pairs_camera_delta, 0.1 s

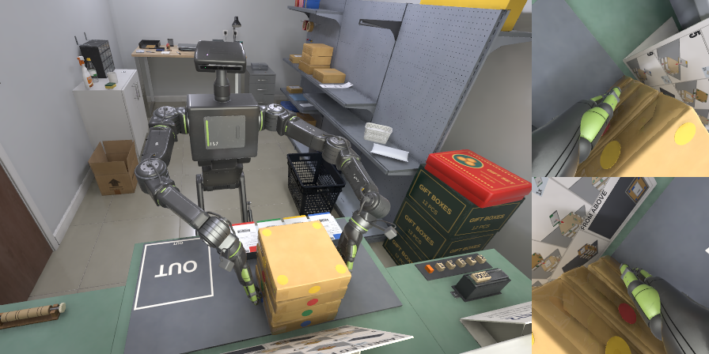R 18 284 764, 92 21 33, -31 91 29, 22, tips 56 104 74, 27 142 98, 3 140 115, -15 134 108, -40 123 86. L 172 247 780, -93 37 -10, -29 -85 -44, 23, tips 55 -104 74, 27 -140 101, 6 -143 112, -18 -145 98, -40 -124 84. Base. Camera 1612, 6 -82 -57

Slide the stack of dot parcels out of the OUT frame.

R: position x=-1 y=-27 z=-20 rotation rx=+0.5 ry=+0.2 rz=-0.4 grip=+5 index index_x=+0 index_y=+1 index_z=-1 middle middle_x=+1 middle_y=+11 middle_z=-10 ring ring_x=-2 ring_y=+9 ring_z=-8 little little_x=+0 little_y=+0 little_z=+0 | L: position x=+4 y=-26 z=-18 rotation rx=+0.0 ry=+0.1 rz=+0.1 grip=+4 thumb thumb_x=+0 thumb_y=+0 thumb_z=+0 index index_x=+0 index_y=-3 index_z=-4 middle middle_x=-1 middle_y=-8 middle_z=-7 ring ring_x=+0 ring_y=+0 ring_z=-1 little little_x=+0 little_y=+0 little_z=+0
